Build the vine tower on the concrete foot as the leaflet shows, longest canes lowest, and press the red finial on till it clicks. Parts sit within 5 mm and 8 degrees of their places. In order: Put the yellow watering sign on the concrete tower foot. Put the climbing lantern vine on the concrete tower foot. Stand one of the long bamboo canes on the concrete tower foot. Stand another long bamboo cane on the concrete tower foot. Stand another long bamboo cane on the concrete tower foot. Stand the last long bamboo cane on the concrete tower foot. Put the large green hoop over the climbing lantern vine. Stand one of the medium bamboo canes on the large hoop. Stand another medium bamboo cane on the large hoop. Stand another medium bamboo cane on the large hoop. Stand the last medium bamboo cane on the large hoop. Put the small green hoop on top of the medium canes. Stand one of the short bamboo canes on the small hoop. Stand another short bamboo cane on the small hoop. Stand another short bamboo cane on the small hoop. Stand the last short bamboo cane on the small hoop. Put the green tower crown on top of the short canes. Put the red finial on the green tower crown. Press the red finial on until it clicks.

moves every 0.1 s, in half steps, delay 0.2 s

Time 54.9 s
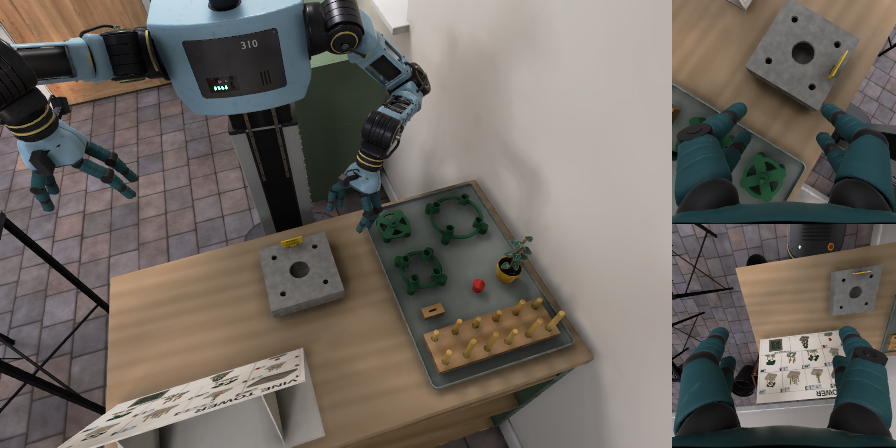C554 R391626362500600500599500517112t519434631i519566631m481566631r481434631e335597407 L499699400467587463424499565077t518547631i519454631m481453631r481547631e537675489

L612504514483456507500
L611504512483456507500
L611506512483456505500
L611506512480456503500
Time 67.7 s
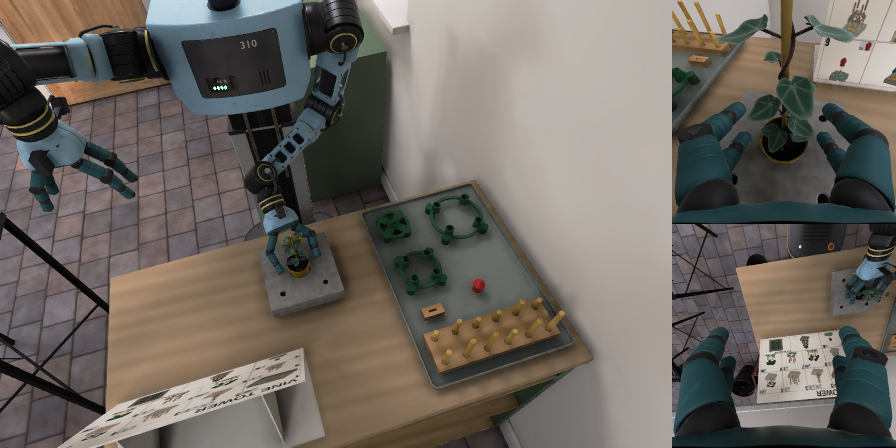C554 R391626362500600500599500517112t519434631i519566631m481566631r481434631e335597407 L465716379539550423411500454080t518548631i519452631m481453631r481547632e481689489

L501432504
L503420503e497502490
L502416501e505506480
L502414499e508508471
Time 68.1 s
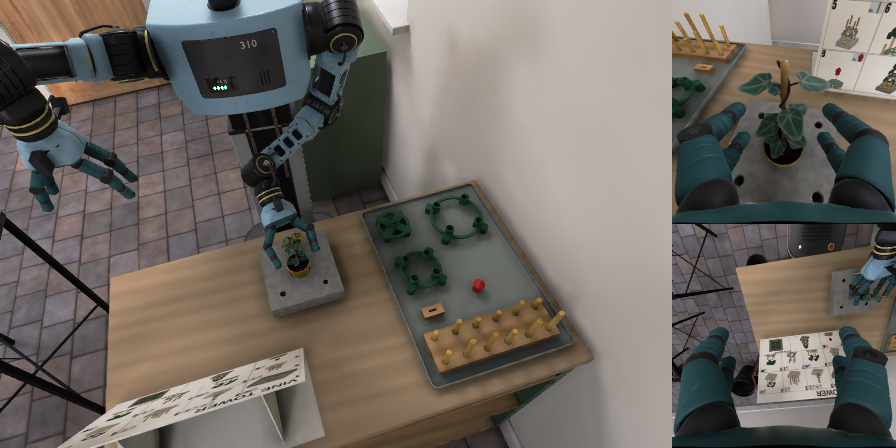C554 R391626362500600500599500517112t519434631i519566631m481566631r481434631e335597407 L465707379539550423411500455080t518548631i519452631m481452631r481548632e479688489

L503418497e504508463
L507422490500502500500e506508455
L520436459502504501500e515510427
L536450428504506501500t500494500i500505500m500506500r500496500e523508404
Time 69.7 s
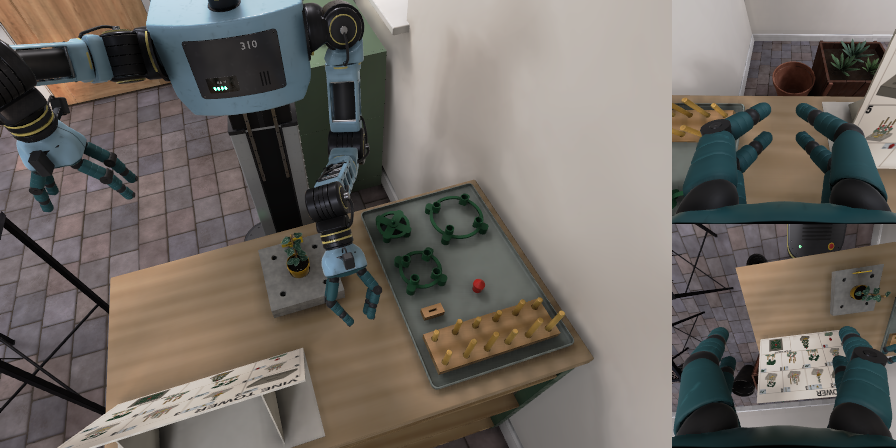C554 R391626362500600500599500517112t519434631i519566631m481566631r481434631e335597407 L503688331523562425404500471024t518519631i519479632m481479631r481521632e496685444

L642510473507512502500t500502501
L645510482507512502500
L645512492507512502500
L644518501507512502500
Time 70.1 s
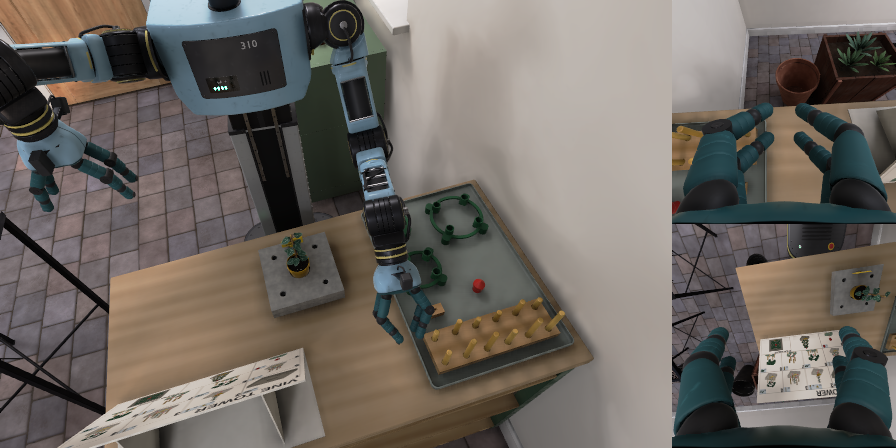C554 R391626362500600500599500517112t519434631i519566631m481566631r481434631e335597408 L526689323516566427402500479023t518520631i519481631m481481631r481519631e509679437

L638528509507510502500
L624540513507508502500
L591554514504506501500
L553564512
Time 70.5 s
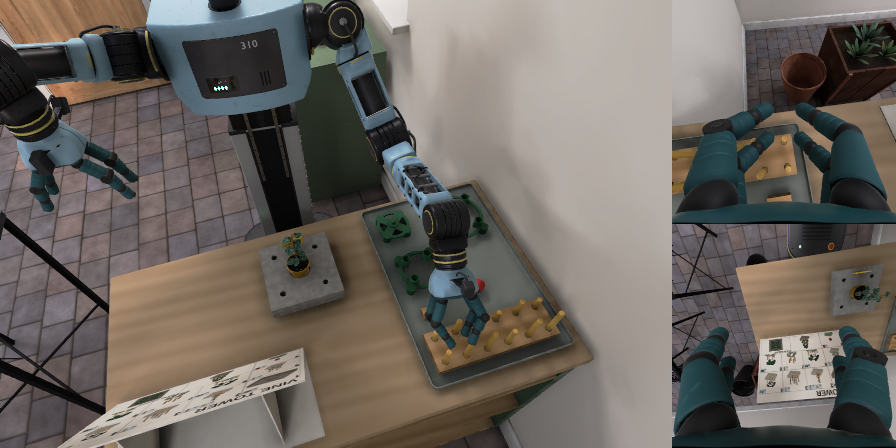C554 R391626362500600500599500517112t519434631i519566631m481566631r481434631e335597408 L550693323510569429401500486023t518520632i519481631m481481631r481519631e521672434

L523568508
L506562507
L501542504
L499520504
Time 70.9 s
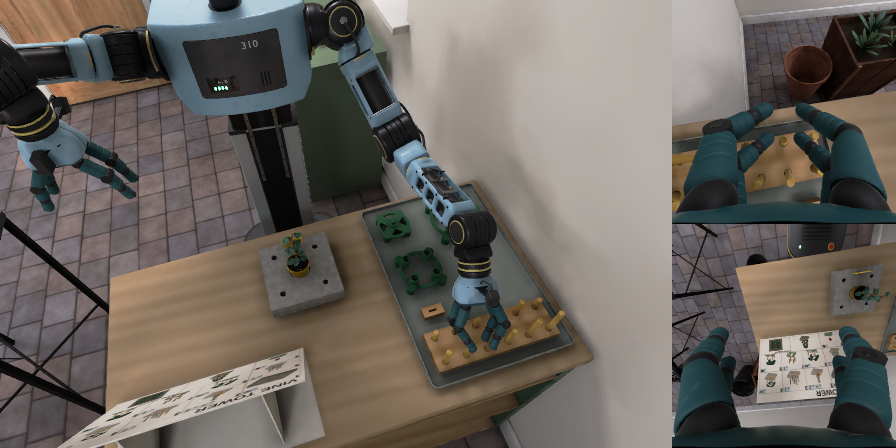C554 R391626362500600500599500517112t519434631i519566631m481566631r481434631e335597408 L559704324508570429401500488023t518520632i519481631m481481631r481519631e525669434

hold
hold
hold
hold
hold
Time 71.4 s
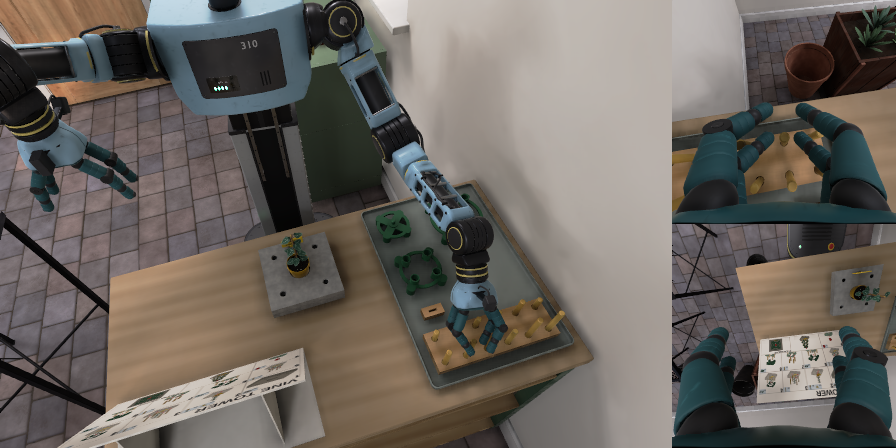C554 R391626362500600500599500517112t519434631i519566631m481566631r481434631e335597408 L559708324509570430401500488023t518520632i519481631m481481631r481519631e524670434

L497498503
hold
hold
L499498502
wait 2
L500500500t500494500i500505500m500505500r500494500
hold
L500500500t500494500i500505500m500505500r500494500
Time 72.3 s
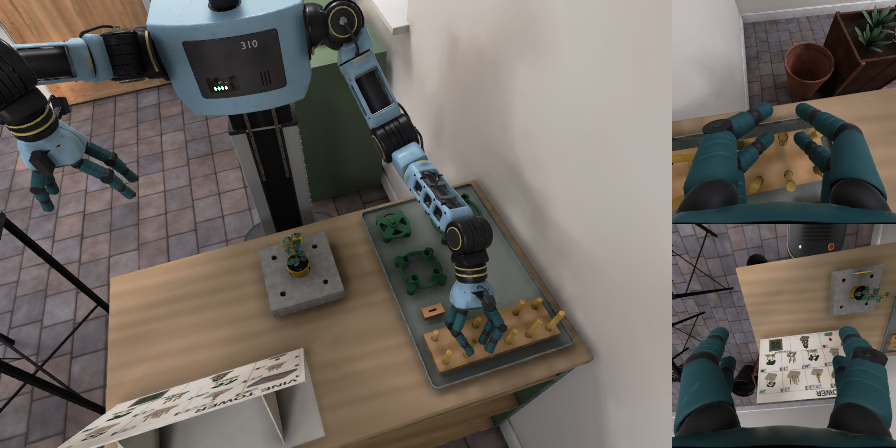C554 R391626362500600500599500517112t519434631i519566631m481566631r481434631e335597407 L559708324509570430401500488023t518520632i519481631m481481631r481519631e524670434

L498500501t500493500i500505500m500505500r500494500
Lt500494500i500505500m500505500r500494500
Lt500494500i500505500m500505500r500494500
Lt500494499i500505500m500500499r500499499
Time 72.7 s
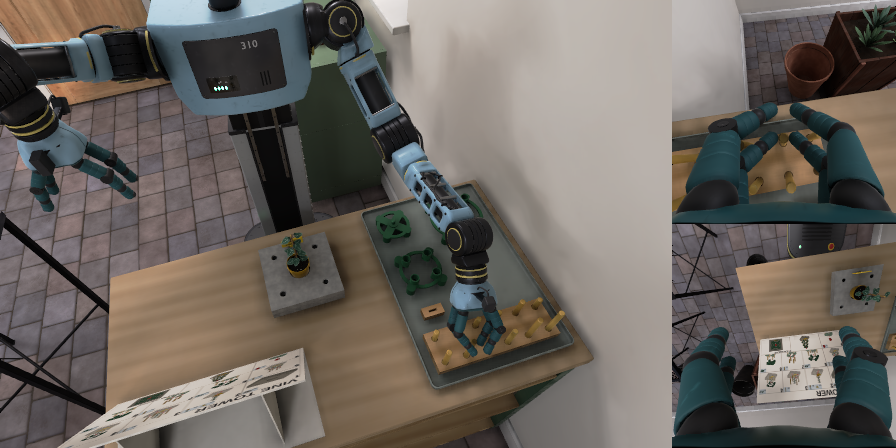C554 R391626362500600500599500517112t519434631i519566631m481566631r481434631e335597407 L559708324508570430401500488010t518512632i519486631m481486631r481513632e524670433

Li500505500m500500499
Li500505500
L501494502t500497499i500505498m500508498r500491498
L501478502t500497498r500491497
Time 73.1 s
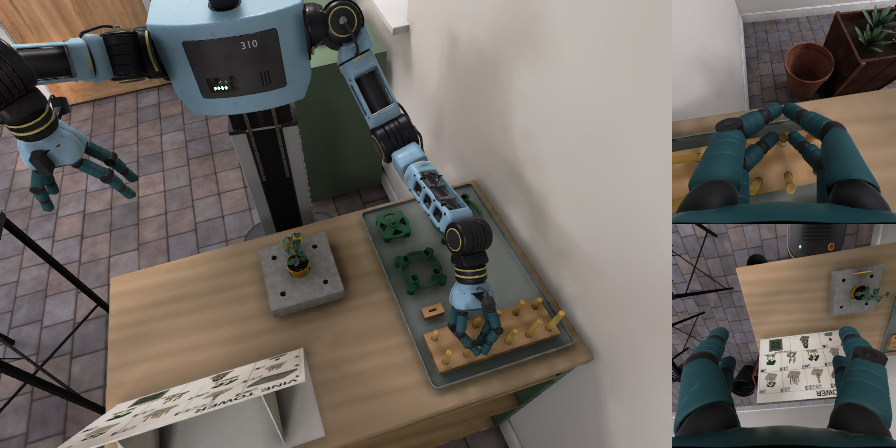C554 R391626362500600500599500517112t519434631i519566631m481566631r481434631e335597407 L559708324509570430401500488000t518505631i519492632m481486631r481512632e524670433

L499454502i500504497
L497430503500502500500r500492497
L492410502e517486495
L482392501500506500500e516480489
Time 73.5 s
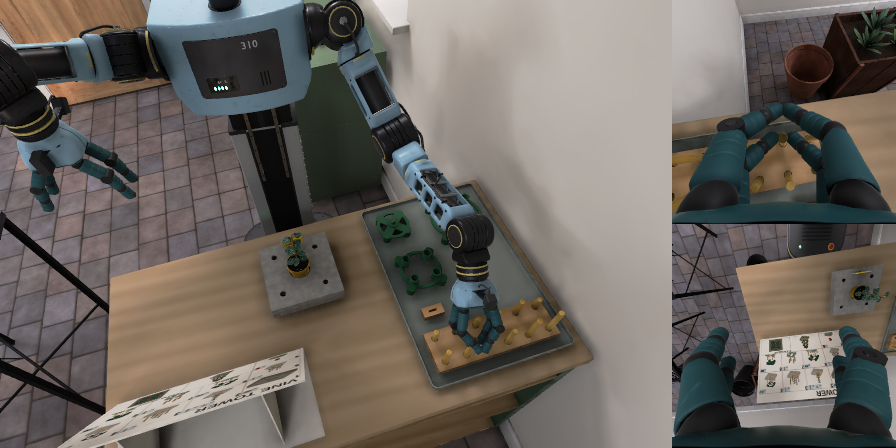C554 R391626362500600500599500517112t519434631i519566631m481566631r481434631e335597408 L559704324509570430401500488000t518505631i519492631m481487632r481511632e524670433

L463380500500510500500e512478484
L439378498500514500500
L420382498500516500500
L402396500501516502500
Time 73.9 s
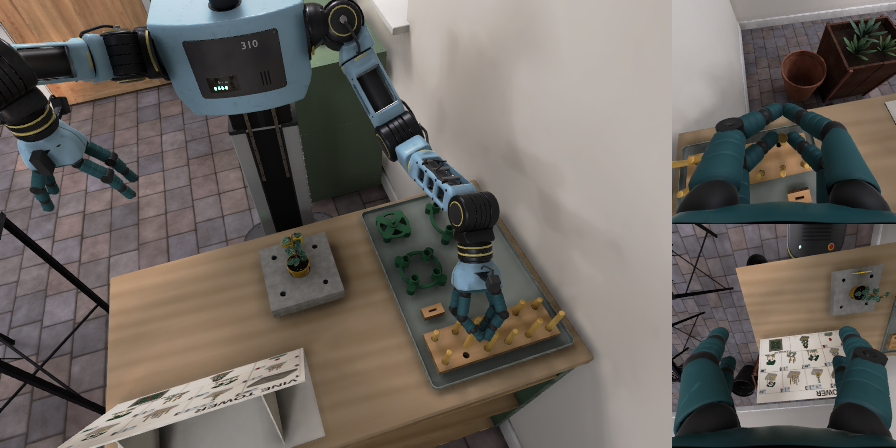C554 R391626362500600500599500517112t519434631i519566631m481566631r481434631e335597408 L555686324506570429400500492000t518505630i519492631m481487632r481511632e526668433

L388408502501516502500t500498499i500503498
L377424508501514502500
L372434511500514500500
L368444518500514500500
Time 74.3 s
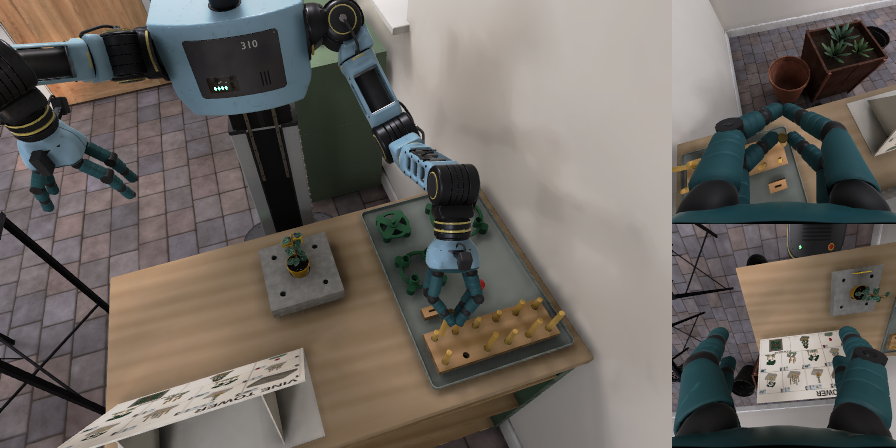C554 R391626362500600500599500517112t519434631i519566631m481566631r481434631e335597407 L538668323500570429400500500000t518505630i519492630m481487632r481511632e524666429

L366452525500516500500
L367460535501516502500
L367468544501516502500
L367474552502516501500e464514498
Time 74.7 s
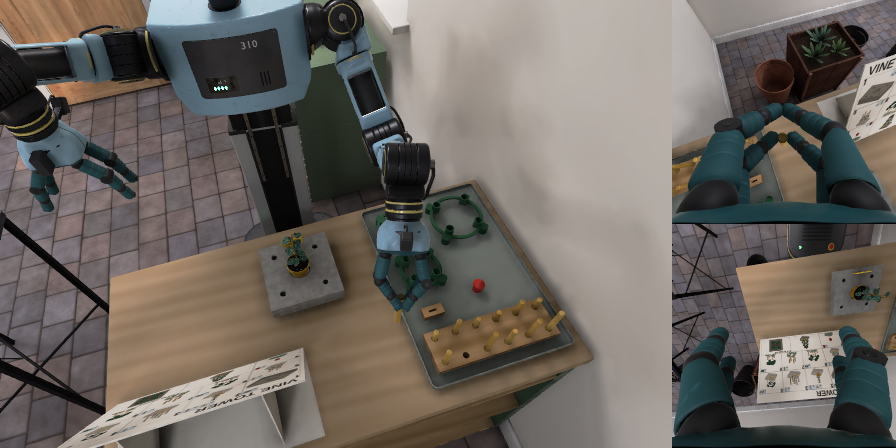C554 R391626362500600500599500517112t519434631i519566631m481566631r481434631e335597407 L516658327494570429400501508000t518505630i519492630m481487632r481511632e518667426

L369478560502516501500
L374484569502516501500
L378490576501516502500
L383496585501516502500
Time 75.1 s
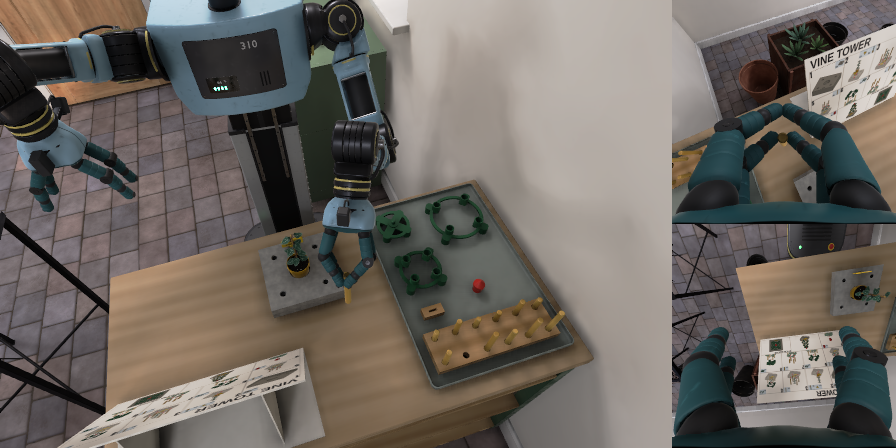C554 R391626362500600500599500517112t519434631i519566631m481566631r481434631e335597407 L493654335488571430401500517000t518505630i519492630m481487632r481511632e512669426

L389504592500514500500
L395514598502514499500
L402522602502516501500e475534536
L409534607502516501500e483538549
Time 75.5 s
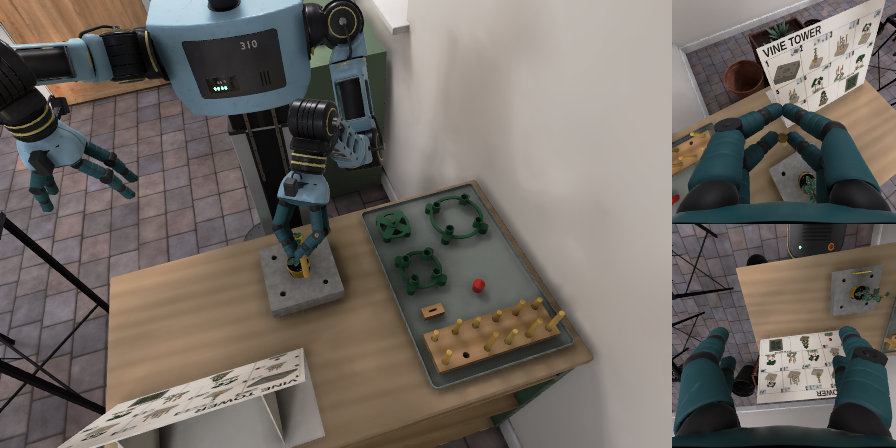C554 R391626362500600500599500517112t519434631i519566631m481566631r481434631e335597407 L473653350483570431403501525000t518505630i519492630m481487632r481511632e505674429

L418548608502516501500e490542561
L428566606502516501500e498544575
L437580601502516501500e510544588
L448596589502516501500e524540601
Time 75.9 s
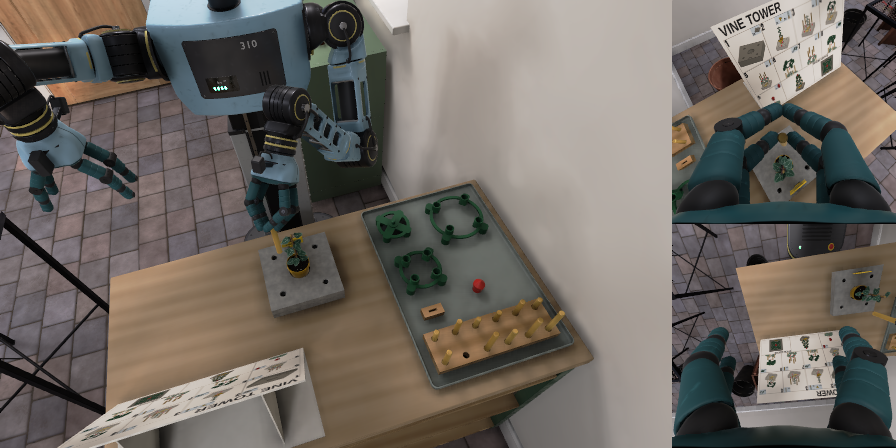C554 R390626362500600500599500517112t519434631i519566631m481566631r481434631e335597407 L457660368477570433406501533000t518505630i519492630m481487632r481511632e502681437

L458610578502516499500e537532610
L469624561502516499500e548522611
L478628546501514502500e552510602
L489614528501510502500
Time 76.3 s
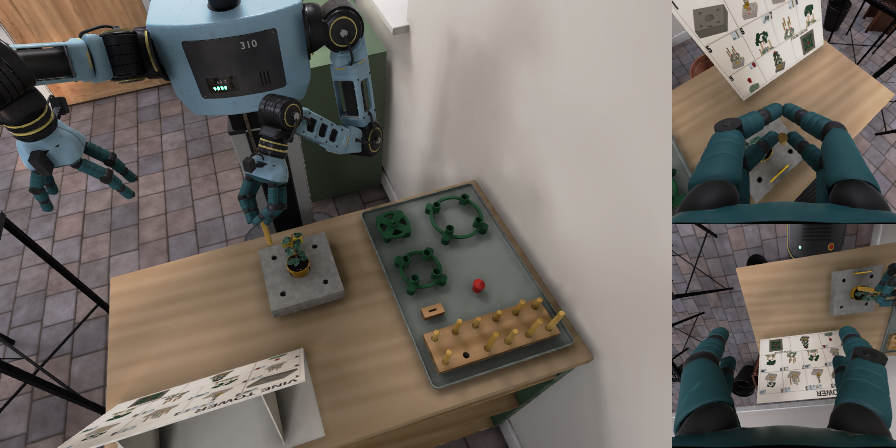C554 R390626362500600500599500517112t519434631i519566631m481566631r481434631e335597407 L448676382471571435409501541000t518505630i519492630m481487632r481511632e505688454

L495590518501508502500
L500554508
L501526504
hold
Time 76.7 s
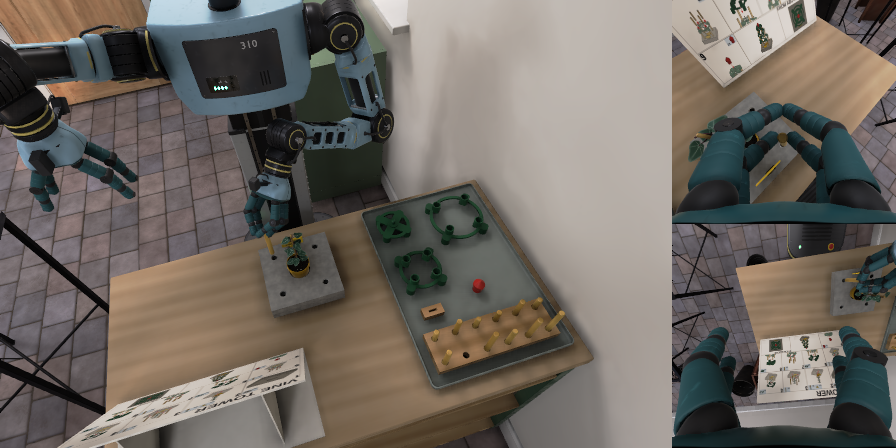C554 R391626362500600500599500517112t519434631i519566631m481566631r481434631e335597407 L446695387467571437412500547000t518505630i519492630m481487632r481511632e513689469

L501500502
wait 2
L501504502499500498500
L502510501499500496500
L502520501
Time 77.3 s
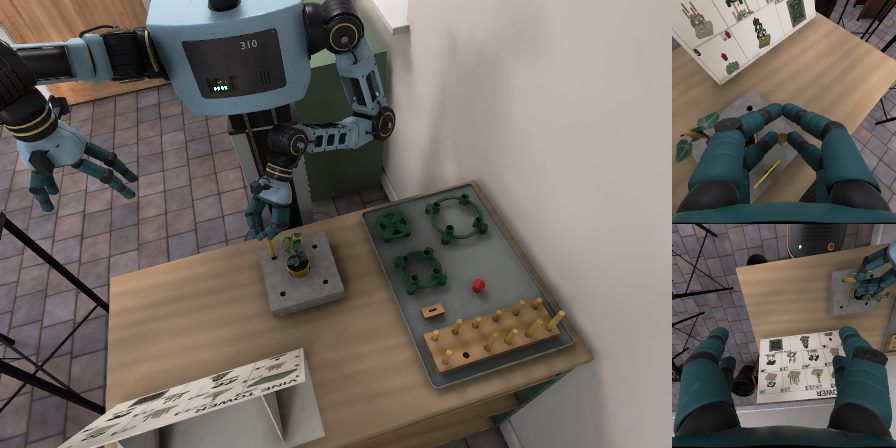C554 R391626362500600500599500517112t519434631i519566631m481566631r481434631e335597407 L446697387466571438412500547000t518505630i519492630m481487632r481511632e514689471

L501524502
L501528502498500499500
L501526504
L503518503
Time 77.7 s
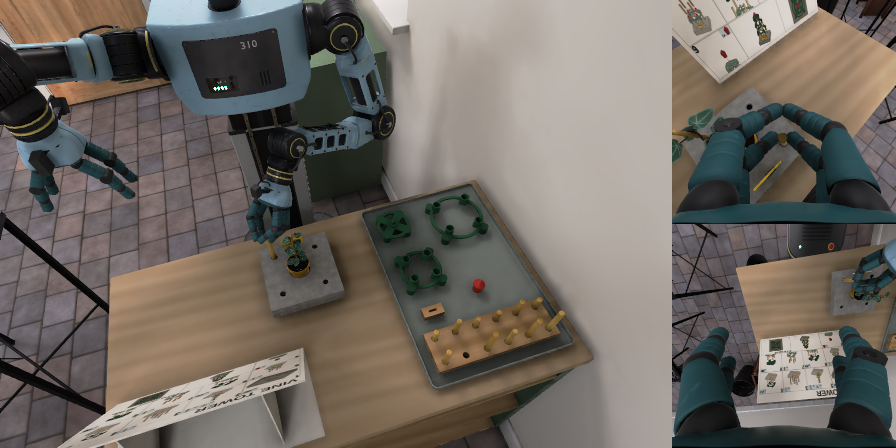C554 R391626362500600500599500517112t519434631i519566631m481566631r481434631e335597407 L446700387468571437412502547000t518505630i519492630m481487632r481511632e514689472

hold
hold
L501500502
hold
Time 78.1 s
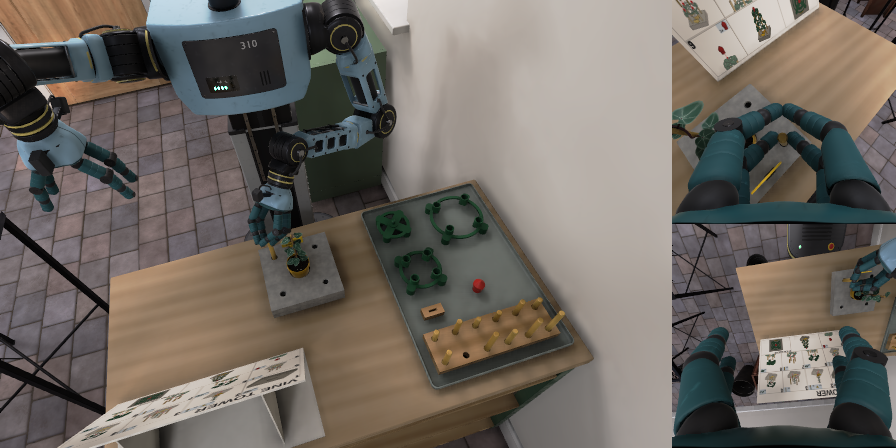C554 R391626362500600500599500517112t519434631i519566631m481566631r481434631e335597407 L446703387468570437412502547000t518505630i519492630m481487632r481511632e515689474

hold
L501498502t500499499i500503499
L501496502t500503500i500499500m500504498r500496498
Lt500510501i500493501m500499499r500503499
Lt500514501i500489501m500495499r500508499
Lm500494500r500508500
L501494502m500495500
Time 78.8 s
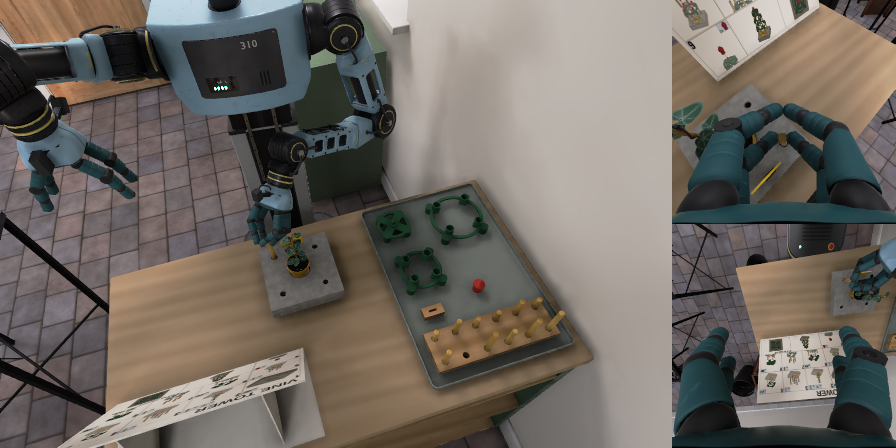C554 R391626362500600500599500517112t519434631i519566631m481566631r481434631e335597407 L446703387468571437412502547002t518508630i519490630m481486632r481511631e514689473

L501476502t500502500r500503500
L502452501m500499500e495500476
L507418496500494500500e484502459
L516394489501490502500e471502442
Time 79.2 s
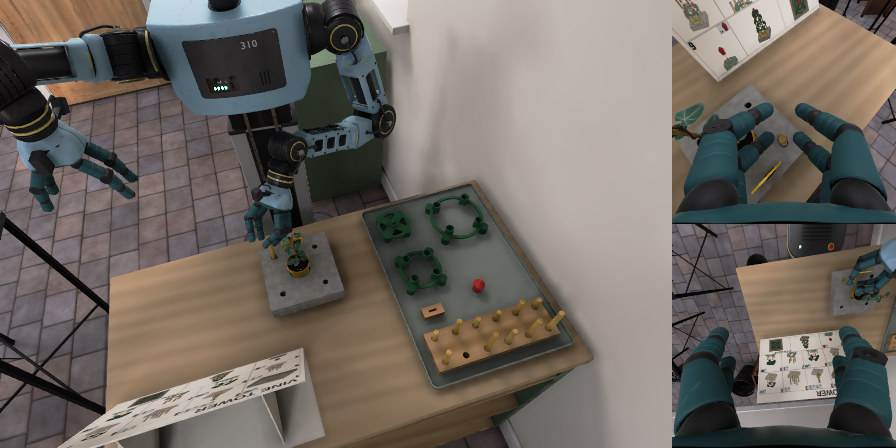C554 R391626362500600500599500517112t519434631i519566631m481566631r481434631e335597407 L446702387468571437412502547022t518519631i519481631m481481631r481519631e514689473

L532382474501484502500e465500427
L549384459501482502500e467494418
L571402443500480500500e480486421
L589424433500478500500e495482431
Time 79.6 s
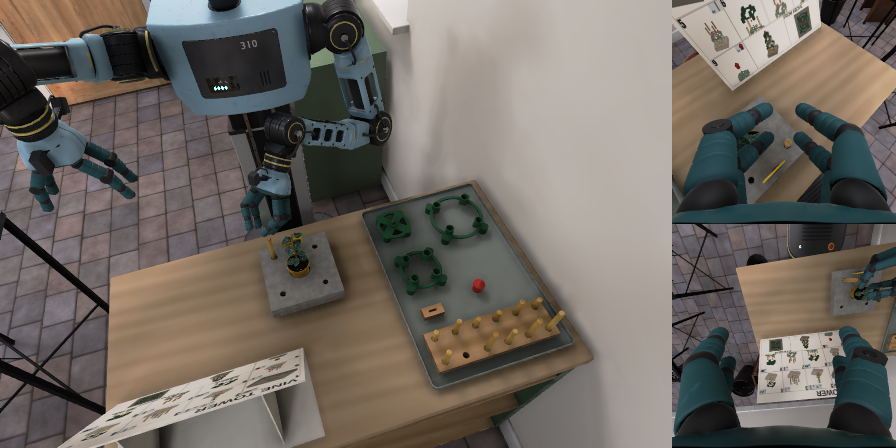C554 R391626362500600500599500517112t519434631i519566631m481566631r481434631e335597407 L448686385471571436410502543023t518519631i519481631m481481631r481519631e511689465

L604450425500478500500
L611468423500478500500
L616484424500478500500
L619496427498478501500
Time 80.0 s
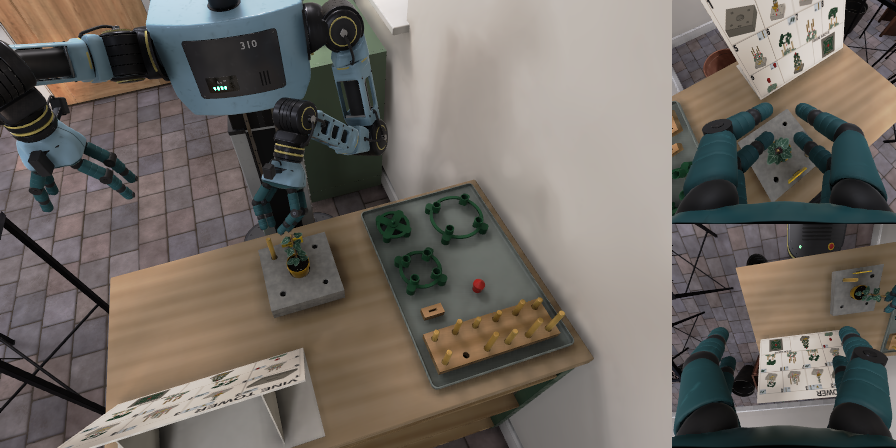C554 R390627362500600500599500517112t519434631i519566631m481566631r481434631e335597407 L462672374478571433405501532023t518519631i519481631m481481631r481519631e509687453

L620506431498478499500
L622514432498478499500
L623520436499478498500e536484494
L624526438498478501500
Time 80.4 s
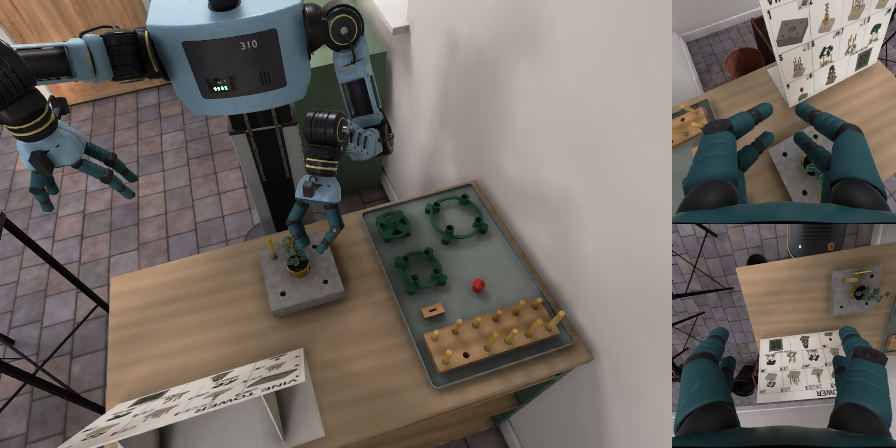C554 R391626362500600500599500517112t519434631i519566631m481566631r481434631e335597407 L482671360486571431402500520023t518519631i519481631m481481631r481519631e513684449

L625530442498478501500
L626532446498480501500
L629532449499480498500
L630534451499478498500
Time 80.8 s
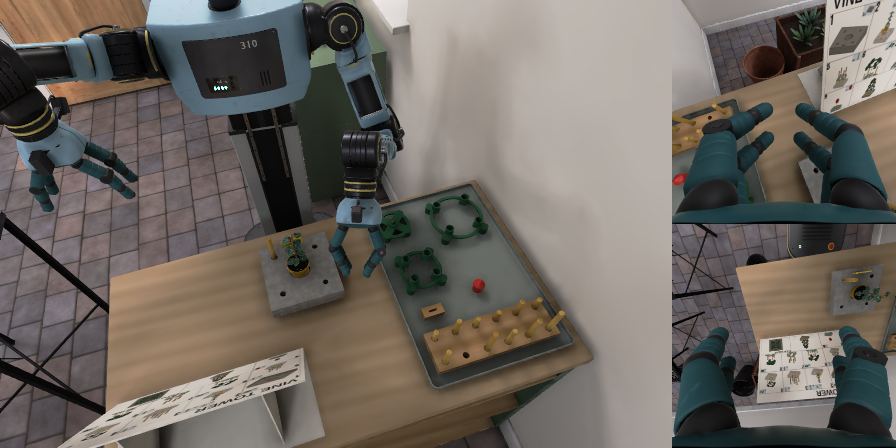C554 R391626362500600500599500517112t519434631i519566631m481566631r481434631e335597407 L503675349495571430400500508023t518519631i519481631m481481631r481519631e519682447

L629534455498478499500
L630534459498478499500
L631532463498478499500
L631532465499478498500e528470475
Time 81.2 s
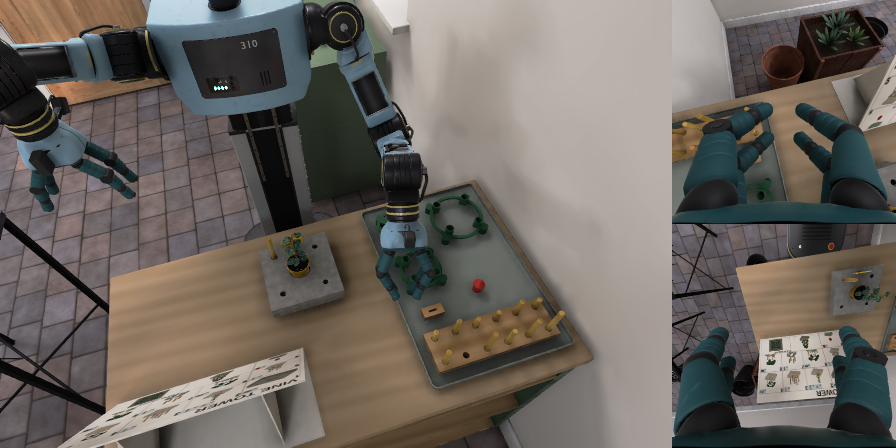C554 R391626362500600500599500517112t519434631i519566631m481566631r481434631e335597407 L526680339503571430400500496023t518519631i519481631m481481631r481519631e523678445

L633534469499478498500
L631538471499478498500
L628548476498478499500
L615558480498480499500
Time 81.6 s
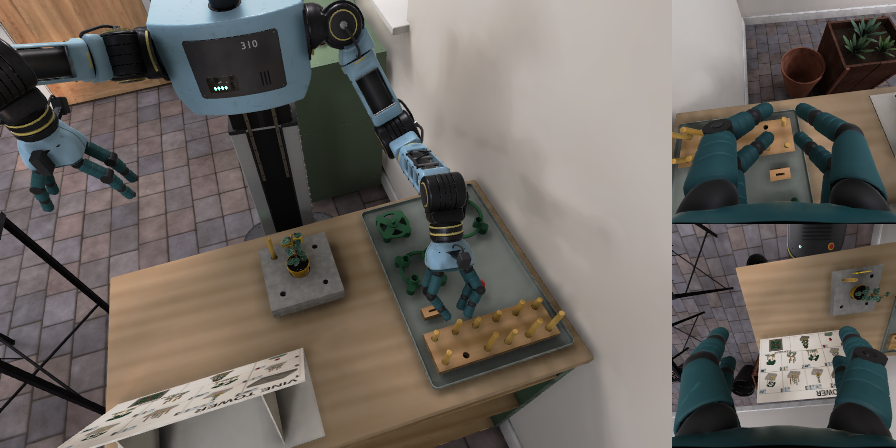C554 R391626362500600500599500517112t519434631i519566631m481566631r481434631e335597407 L548686332511571431401500484023t518519631i519481631m481481631r481519631e527674441

L584570489498486499500
L549574497499492498500
L521572502
L505564503
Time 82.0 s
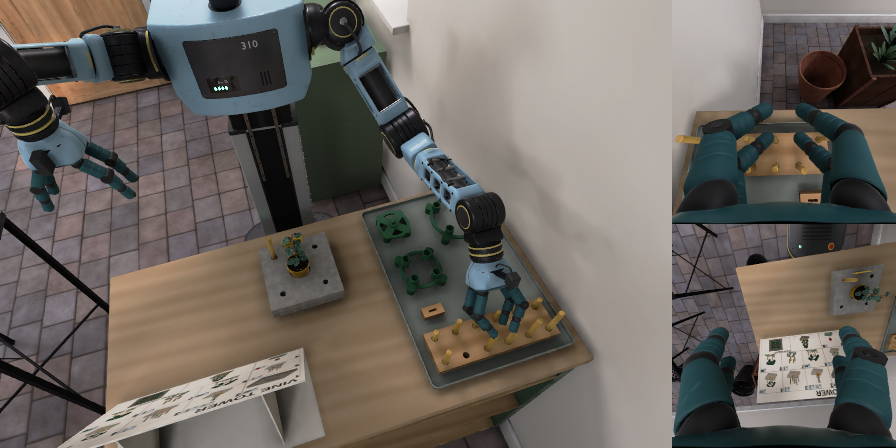C554 R391626362500600500599500517112t519434631i519566631m481566631r481434631e335597408 L569696328518571432404499473023t518519631i519481631m481481631r481519631e530668436

L499542504499498498500
L499520502
hold
hold
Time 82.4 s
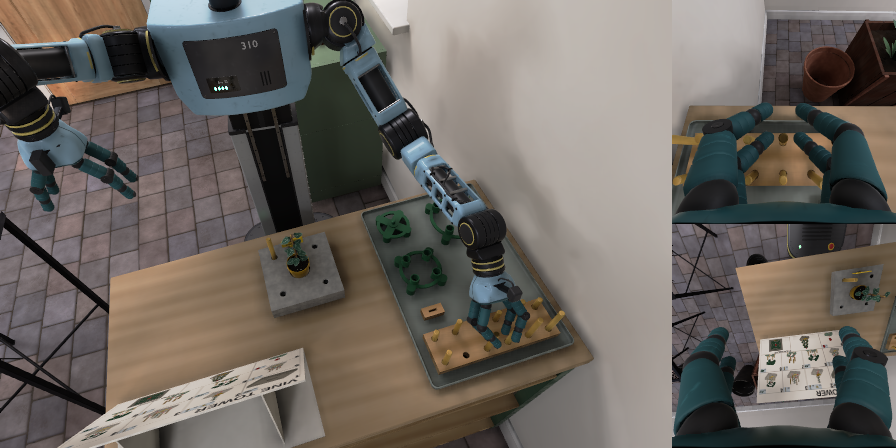C554 R391626362500600500599500517112t519434631i519566631m481566631r481434631e335597408 L571707328520571432404500471023t518519631i519481631m481481631r481519631e529668435

hold
L501500502t500495500i500505500m500505500r500495500
L500502500
Lt500495500i500505500m500505500r500495500
Lt500495500i500506500m500505500r500495500
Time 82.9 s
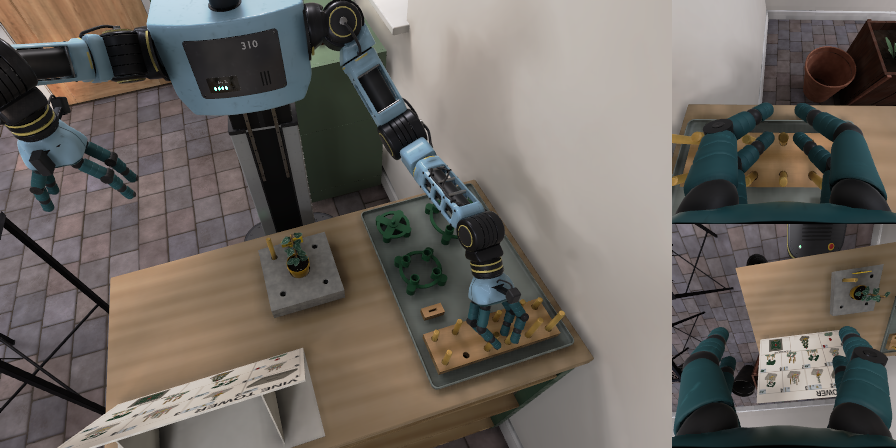C554 R391626362500600500599500517112t519434631i519566631m481566631r481434631e335597408 L571708328521571432404500471019t518517631i519483631m481482631r481517631e528669435

Lt500495500i500505500m500505500r500495500
Lt500495500i500505500m500505500r500495500
Lt500495500i500506500m500501500r500500499
Lt500495500i500505500r500500499
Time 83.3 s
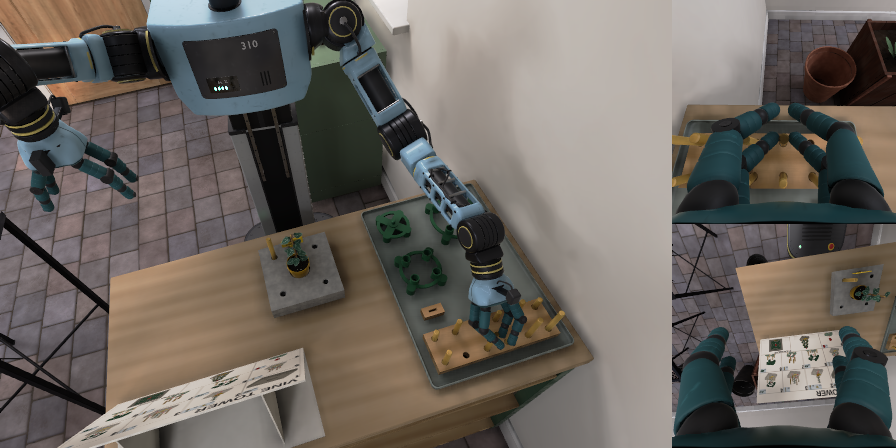C554 R391626362500600500599500517112t519434631i519566631m481566631r481434631e335597407 L571708327521571432404500471006t518511631i519489631m481487632r481513631e528668435

Lt500497500m500503499r500498499
Lt500498499i500504498m500508497r500492498
L499496502t500495497i500509495m500513495r500487496
L499478502t500493496i500512493m500515493r500485494
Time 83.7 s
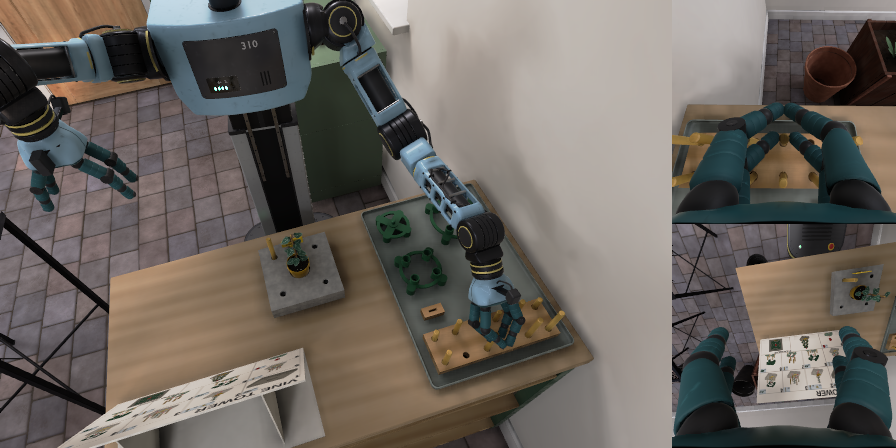C554 R391626362500600500599500517112t519434631i519566631m481566631r481434631e335597408 L571708327521571432404500471000t518507631i519493632m481487632r481513631e528668435

L499458502t500499499i500503498m500507498r500494498
L497434503500504500500i500502499
L491420507500512500500
L480416510500524500500
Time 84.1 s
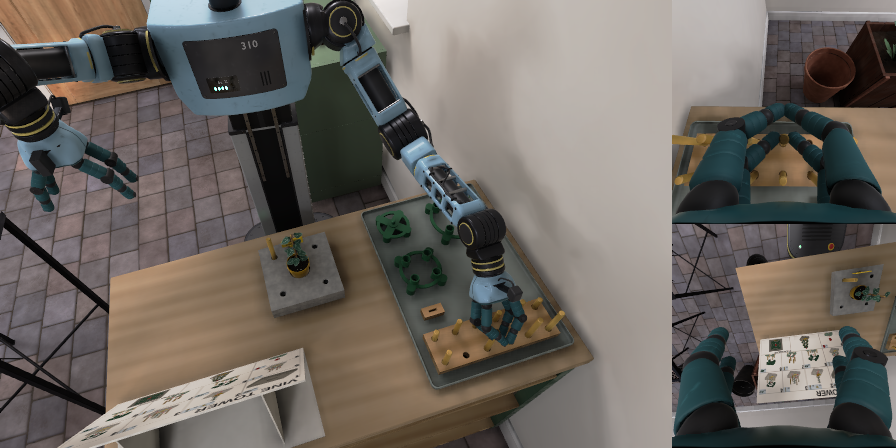C554 R391626362500600500599500517112t519434631i519566631m481566631r481434631e335597407 L571704327521571432404500471000t518507630i519494630m481488632r481512631e529668435

L466422514500536500500m500507497
L449434518500544500500e523492514
L436446522500548500500
L426460525501548502500
